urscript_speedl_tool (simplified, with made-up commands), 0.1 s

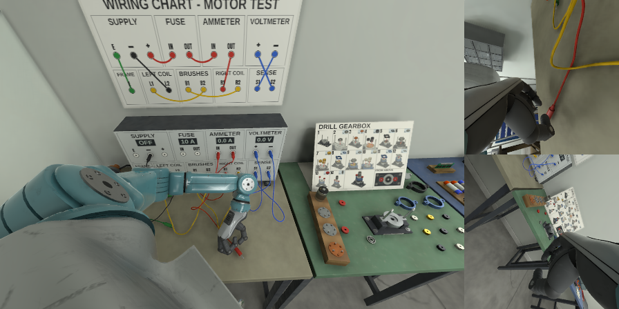R 501 471 -115, 39 92 3, -6 0 100, 11, tips 18 28 106, 17 66 108, 6 43 74. L 16 613 240, 33 85 -41, 78 0 63, 12, tips 18 -28 106, 17 -66 108, 7 -44 75. Base. Head 46 40. Camera 633, 0 65 76, 100 0 0

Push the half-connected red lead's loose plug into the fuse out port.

right: speedl(in_tool([0.000, 0.000, 0.000, 0.00, 0.00, 0.00]), a=5)
right: rq_move(225)
right: set_thumb([0.000, 0.000, 0.000])
right: set_index([0.000, 0.000, 0.000])
right: set_middle([0.000, 0.000, 0.000])
left: speedl(in_tool([0.013, 0.005, 0.060, 0.00, 0.00, 0.00]), a=5)
left: rq_move(223)
left: set_thumb([0.000, 0.000, 0.000])
left: set_index([0.000, 0.000, 0.000])
left: set_middle([0.000, 0.000, 0.000])
set_base([0.000, 0.000, 0.00])
set_head([0.00, 0.00])
